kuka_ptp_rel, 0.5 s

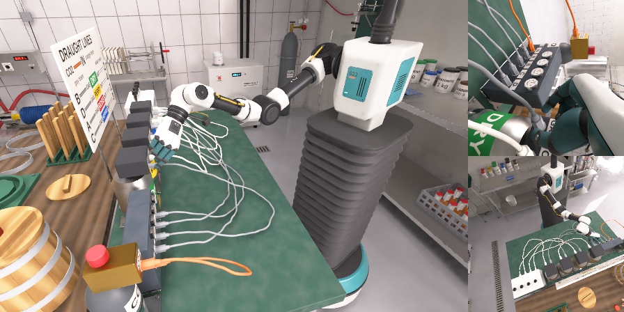R joints 60 4 61 28 -72 -84, 754 -222 1020, 61 -23 -76, 35 94 0, 14, tips 16 26 125, 15 68 126, 7 42 71, -10 40 63, -21 39 56. Torso joints 344. Base. Camera 917 410 1444, -49 -67 -56, -81 59 -1

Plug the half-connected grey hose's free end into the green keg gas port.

PTP_REL {A1 -5.65, A2 -2.31, A3 22.85, A4 -3.61, A5 -15.02, A6 8.63}
GRIP(14.4)
SET_middle({middle_x 0.3, middle_y 0.7, middle_z 1.4})
SET_little({little_x -0.2, little_y -0.1, little_z 2.2})
